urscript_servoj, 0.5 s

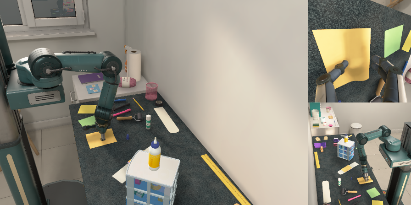R joints 70 -78 91 107 -58 -34 -33, 297 5 28, -3 48 -88, -6 88 48, 51, tips 0 -32 121, 10 33 123, -10 33 123. Torso joints 812. Camera 154 -1012 834, 34 78 -52, 93 -37 4
servoj([1.2193, -1.3667, 1.5806, 1.8709, -1.0040, -0.5993, -0.5691])
rq_move(133)
set_thumb([0.000, -0.032, 0.121])
set_index([0.010, 0.033, 0.123])
set_middle([-0.010, 0.033, 0.123])
set_torso([0.812])

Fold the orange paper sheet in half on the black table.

servoj([1.2087, -1.2962, 1.6127, 1.8370, -1.0927, -0.6144, -0.5453])
rq_move(154)
set_thumb([0.000, -0.028, 0.123])
set_index([0.010, 0.029, 0.123])
set_middle([-0.010, 0.029, 0.123])
